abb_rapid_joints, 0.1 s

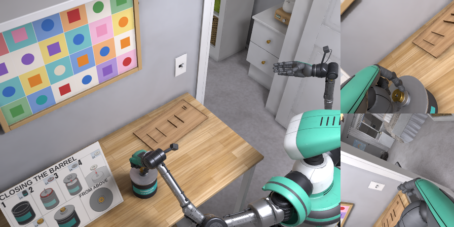R joints 50 51 32 129 -98 92 -63, 448 -291 315, 50 86 -1, 79 -47 -39, 96, tips 15 -12 123, 21 106 124, 4 106 125, -13 107 122, -28 104 102. L joints 96 68 -42 76 80 -90 -6, 582 476 148, 1 0 -100, -99 16 -1, 4, tips 3 -32 124, 26 -57 124, 7 -45 69, -10 -41 62, -21 -41 56. Torso joints 145. Base. Camera -101 1040 1394, 48 -50 -72, -71 -70 1
T_ROB_R: MoveAbsJ [50.4,51.3,31.7,128.6,-98.0,91.7,-62.9], vmax, fine, tool0;
T_ROB_R: g_MoveTo 96.0;
T_ROB_R: Set_thumb [14.9,-12.0,123.1];
T_ROB_R: Set_index [21.1,105.6,124.2];
T_ROB_R: Set_middle [3.9,106.3,125.3];
T_ROB_R: Set_ring [-12.6,106.7,121.6];
T_ROB_R: Set_little [-28.1,104.4,102.2];
T_ROB_L: MoveAbsJ [96.0,68.3,-42.4,76.0,79.8,-89.6,-6.1], vmax, fine, tool0;
T_ROB_L: g_MoveTo 3.9;
T_ROB_L: Set_thumb [2.6,-31.9,124.1];
T_ROB_L: Set_index [26.3,-57.0,124.0];
T_ROB_L: Set_middle [6.8,-44.7,68.8];
T_ROB_L: Set_ring [-10.1,-41.2,62.3];
T_ROB_L: Set_little [-21.4,-40.7,55.8];
Set_torso [144.6];
Set_base [0.0,0.0,0.0];

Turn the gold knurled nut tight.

T_ROB_R: MoveAbsJ [50.4,51.3,31.5,128.5,-98.0,91.6,-62.9], vmax, fine, tool0;
T_ROB_L: MoveAbsJ [96.0,68.1,-42.5,75.7,79.8,-89.4,-6.4], vmax, fine, tool0;
T_ROB_L: g_MoveTo 1.2;
T_ROB_L: Set_thumb [-1.9,-33.4,124.1];
T_ROB_L: Set_index [30.7,-59.5,125.0];
T_ROB_L: Set_middle [6.8,-44.8,68.2];
T_ROB_L: Set_ring [-10.2,-41.2,62.0];
T_ROB_L: Set_little [-21.4,-40.8,55.4];
Set_base [0.1,0.0,0.0];
